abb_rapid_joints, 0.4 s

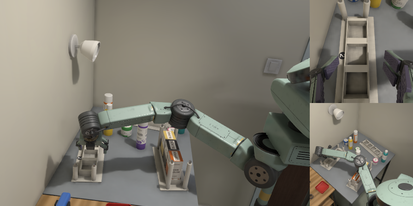R joints 38 104 -100 66 -105 98 108, 878 -191 84, 6 -56 -83, -99 -13 1, 93. Torso joints 603. Base. Camera 657 790 800, -2 -90 -43, -99 -3 11
MoveAbsJ [37.6,103.7,-100.3,66.1,-105.2,98.2,107.8], vmax, fine, tool0;
g_MoveTo 93.3;
Set_torso [603.2];
Set_base [0.0,0.0,0.0];

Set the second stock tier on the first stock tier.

MoveAbsJ [35.7,102.6,-101.4,63.0,-106.6,96.8,107.1], vmax, fine, tool0;
Set_base [-0.1,-0.1,0.0];
